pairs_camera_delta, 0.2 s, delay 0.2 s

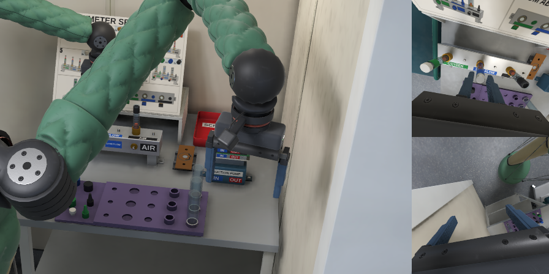R 66 78 1193, -7 84 54, -96 -21 20, 110. L -320 -117 2096, -7 84 54, 99 10 -3, 29. Base. Camera 1272, 7 -84 -54

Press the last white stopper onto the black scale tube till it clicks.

R: position x=+0 y=+0 z=+0 | L: position x=-1 y=-7 z=-15 rotation rx=+0.3 ry=-0.6 rz=-0.9
